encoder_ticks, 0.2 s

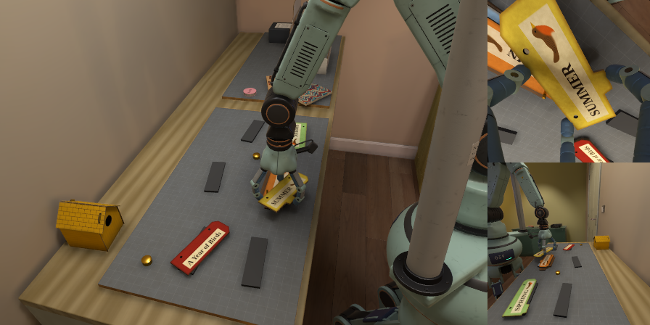R joints -38 27 126 -11 22 -93, 286 247 67, -1 1 -100, -78 63 1, 91, tips 0 -56 147, 47 27 147, -44 23 147. Torso joints 286. Base. Camera -254 610 690, 70 -35 -63, -48 -88 -5
1612,2355,3483,1925,2293,993,91,0,-56,147,47,27,147,-44,23,147,286,0,0,2048

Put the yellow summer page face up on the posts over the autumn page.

1647,2357,3480,1925,2289,748,76,0,-55,147,41,24,147,-40,23,147,286,0,0,2048
